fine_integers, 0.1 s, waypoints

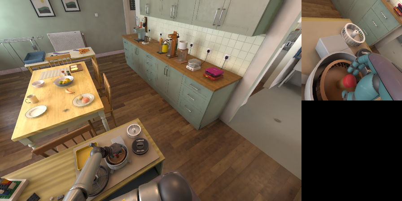R 510 131 884, -1 1 -100, 50 -86 -1, 42, tips 14 18 124, 24 75 126, 6 75 125, -10 40 60, -22 39 55. Base. Camera 15 115 1764, 66 -38 -65, -49 -87 0
51049,13119,88374,-30249,-8150,87,4214,1429,1799,12445,2386,7536,12551,577,7489,12537,-1011,4037,6027,-2166,3905,5453,0,0,0

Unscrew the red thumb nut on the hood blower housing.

51139,12999,88418,-31185,3265,7,4043,1470,1872,12446,2389,7435,12552,575,7472,12532,-1007,4002,6519,-2149,3941,5858,5,-2,2
